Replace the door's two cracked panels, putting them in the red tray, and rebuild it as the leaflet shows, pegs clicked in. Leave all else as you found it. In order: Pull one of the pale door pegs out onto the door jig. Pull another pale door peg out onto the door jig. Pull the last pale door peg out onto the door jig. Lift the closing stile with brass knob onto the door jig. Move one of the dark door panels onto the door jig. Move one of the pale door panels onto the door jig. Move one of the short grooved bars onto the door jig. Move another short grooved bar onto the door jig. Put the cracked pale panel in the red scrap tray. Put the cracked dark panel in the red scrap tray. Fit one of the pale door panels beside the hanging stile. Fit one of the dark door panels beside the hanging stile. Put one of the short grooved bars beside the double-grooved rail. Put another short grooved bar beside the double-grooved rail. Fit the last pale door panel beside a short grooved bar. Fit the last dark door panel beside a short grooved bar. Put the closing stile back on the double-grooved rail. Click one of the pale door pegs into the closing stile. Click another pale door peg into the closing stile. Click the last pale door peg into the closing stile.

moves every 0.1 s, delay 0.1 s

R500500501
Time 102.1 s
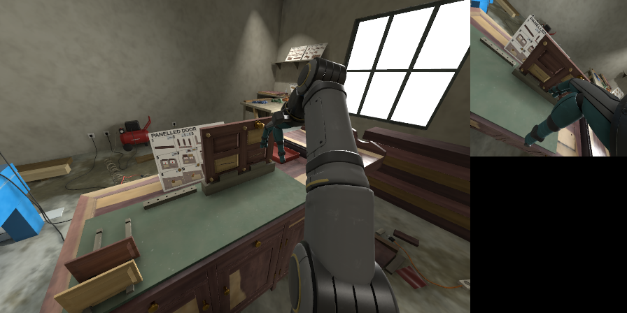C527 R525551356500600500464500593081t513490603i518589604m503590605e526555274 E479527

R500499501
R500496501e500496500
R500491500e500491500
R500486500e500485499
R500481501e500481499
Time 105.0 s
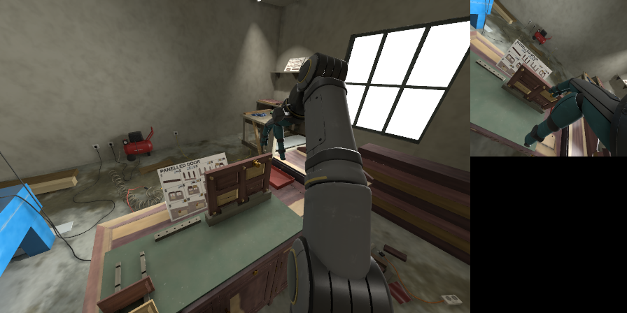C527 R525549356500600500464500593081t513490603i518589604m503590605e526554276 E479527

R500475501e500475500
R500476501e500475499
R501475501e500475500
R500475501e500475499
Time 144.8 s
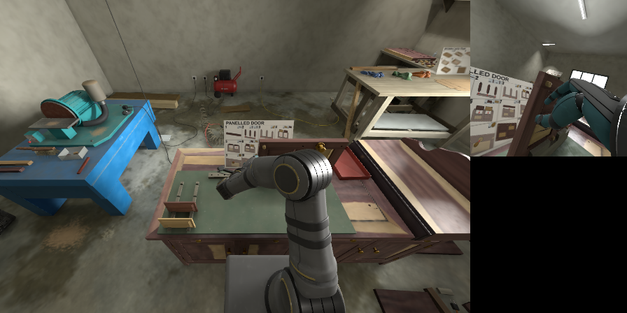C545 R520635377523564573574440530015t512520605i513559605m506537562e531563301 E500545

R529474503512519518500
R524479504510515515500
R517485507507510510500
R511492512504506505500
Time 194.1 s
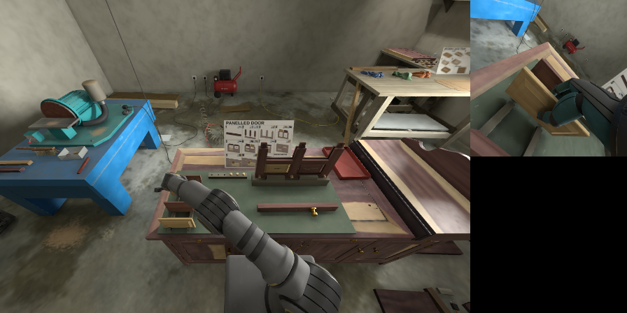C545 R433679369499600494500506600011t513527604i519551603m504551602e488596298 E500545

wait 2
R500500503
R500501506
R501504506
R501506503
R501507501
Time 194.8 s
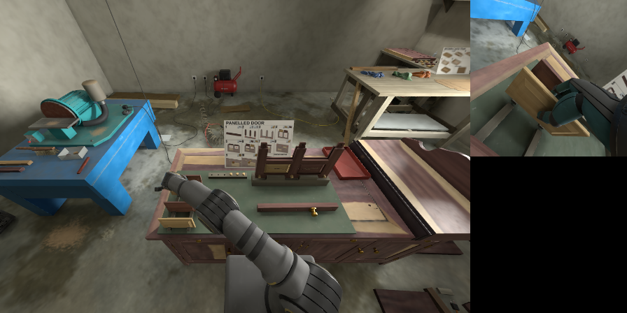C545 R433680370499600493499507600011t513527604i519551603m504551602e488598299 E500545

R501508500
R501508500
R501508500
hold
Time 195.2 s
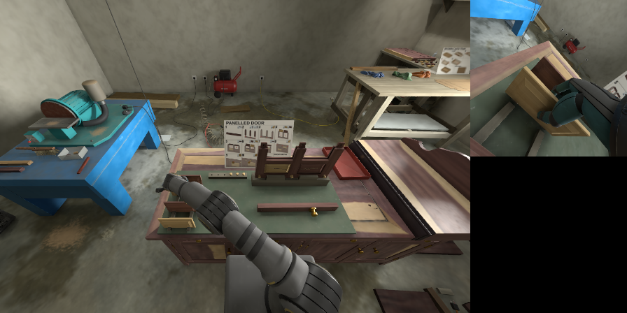C545 R433683371499600494499506600011t513527604i519551602m504551602e488600299 E500545

hold
hold
R501501498
R501496496
R501491496
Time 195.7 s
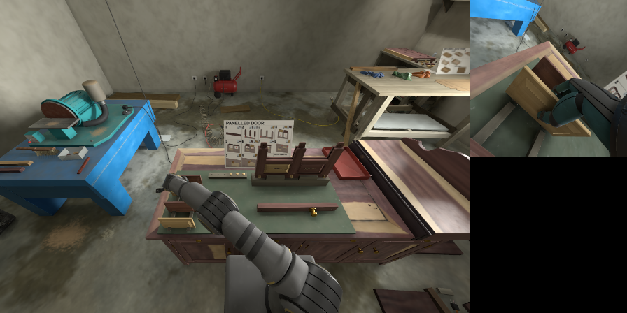C545 R433683371499600494499506600011t513527604i519550602m504550601e488600299 E500545

R501488496
R501489497
R501494498
hold
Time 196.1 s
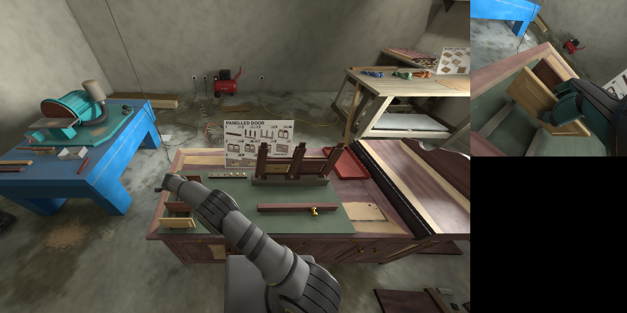C545 R433680369499600494500506600011t513527604i519551602m504551602e488597298 E500545

hold
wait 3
R501500503
R501501506
R501503506
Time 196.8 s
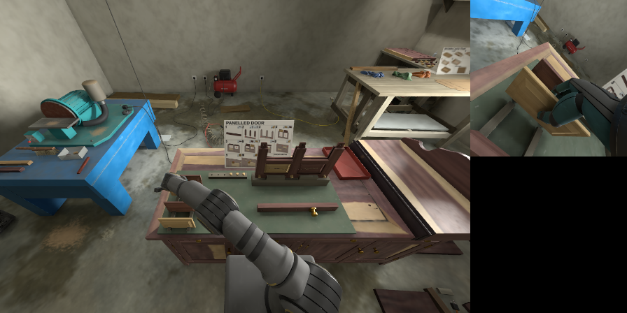C545 R433680369499600494499506600011t513527604i519551602m504551602e488596298 E500545

R501505503
R501507500
R501508500
R501508500
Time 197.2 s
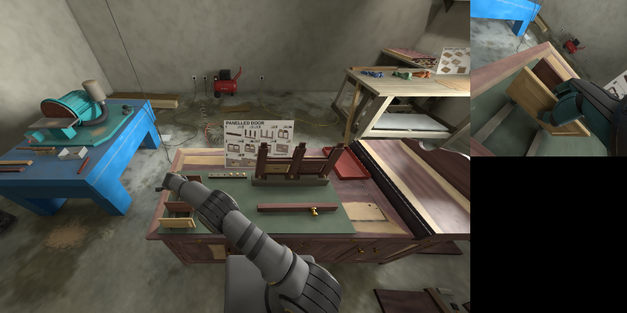C545 R433682370499600493500507600011t513527604i519551602m504551602e488599299 E500545

R501507500
R501507500
hold
hold
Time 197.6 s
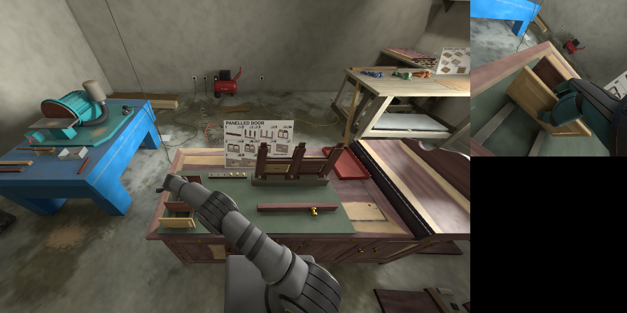C545 R433683371499600494499506600011t513527604i519550602m504550601e487600300 E500545

hold
R501501498500500500500
R501496497
R501491496
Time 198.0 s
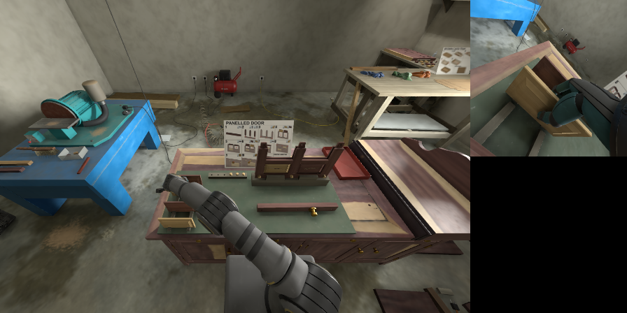C545 R433683371499600494499506600011t513527604i519550602m504550601e488600299 E500545

R501488496501499501500
R501490497
hold
R501498500
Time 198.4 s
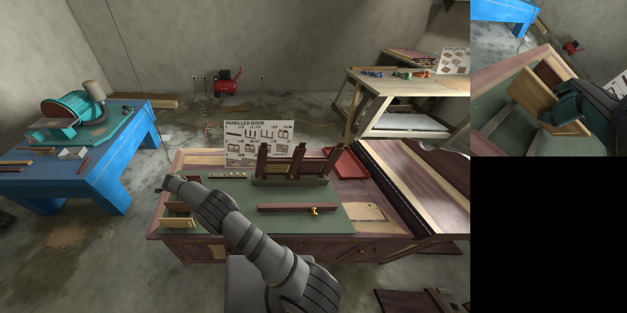C545 R433680369498600495499505600011t513527604i519551602m504551602e488596298 E500545

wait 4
R501500500499500499500
hold
R501503500
R501505500
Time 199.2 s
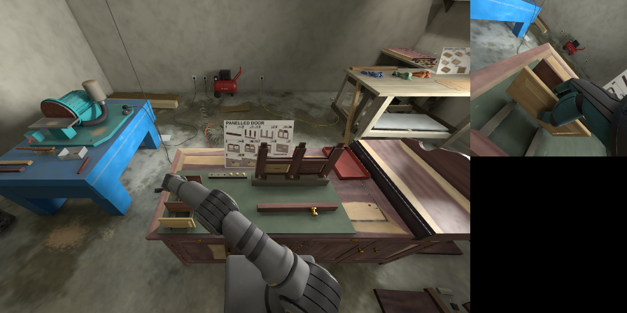C545 R433680369499600494499506600011t513527604i519551602m504551602e488596298 E500545

R501508500
R501508500
R501508500
R501507500
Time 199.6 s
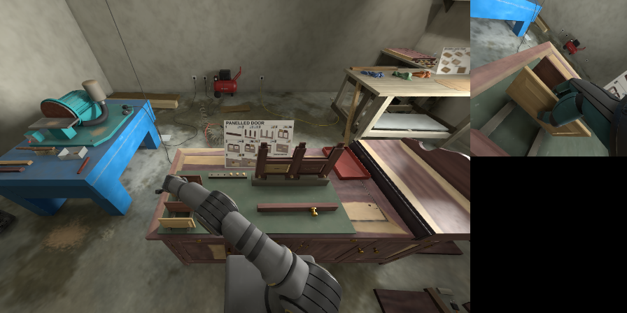C545 R433683369499600494499506600011t513527604i519551602m504551602e488598298 E500545

R501505500
hold
hold
hold
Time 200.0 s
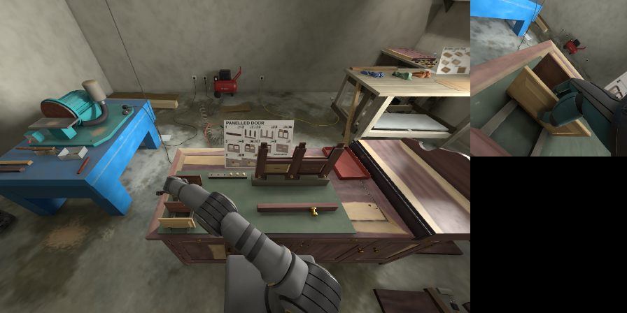C545 R433685369499600494499506600011t513527604i519551602m504551602e487600298 E500545

Rt500508498i500496499m500497499
Rt499500500i500499500m500499500
Rt500499500i500501500m500501500
Rt500499500i500502500m500502500
Rt500499500i500503500m500503500
Rt500498499i500503500m500503500
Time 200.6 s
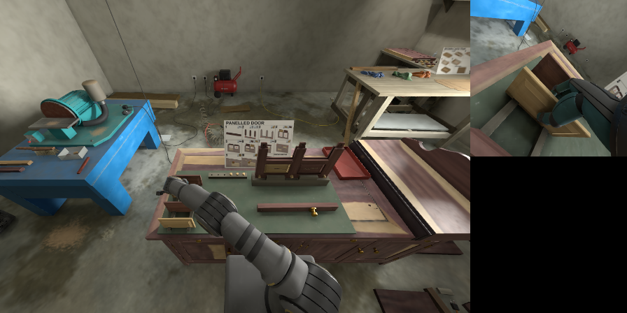C545 R433685369499600494499506600015t512525605i519552603m504552602e487600298 E500545

Rt500489500i500511502m500510502
Ri501512502m501511502
Ri501509502m501508502
Ri501503501m501504501
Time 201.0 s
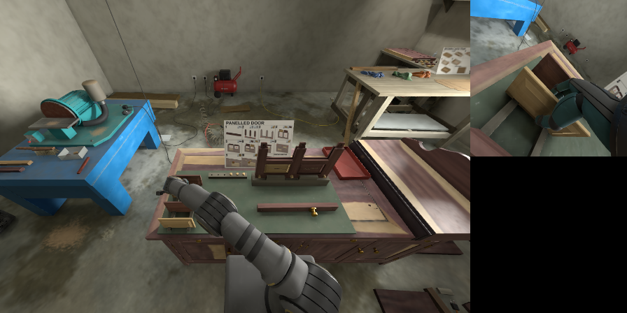C545 R433685369499600494499506600027t512519604i519559604m504559603e487600298 E500545

Rm501502501
hold
hold
Ri500501500
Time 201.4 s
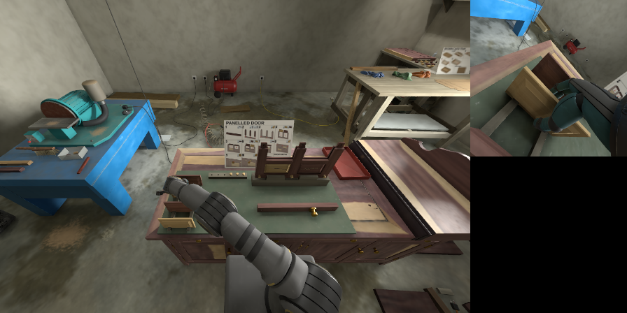C545 R433685369499600494499506600039t512514605i520565605m505565605e487600298 E500545

Rt501499500
hold
R501492500
R501478500
R503464500
R509456500
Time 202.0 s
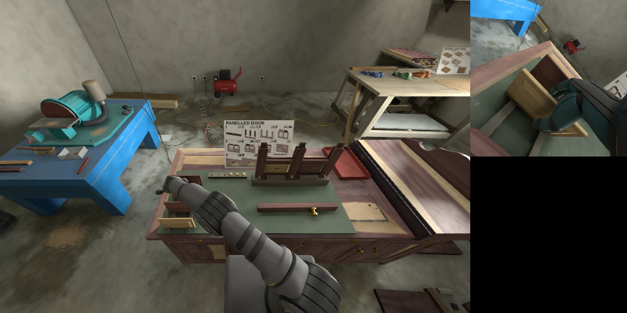C545 R433683369499600494499506600040t513513605i520566605m505565605e488598298 E500545

R524458501499500500500
R545465503497499501500
R564473504496498502500
R574478504495497502500
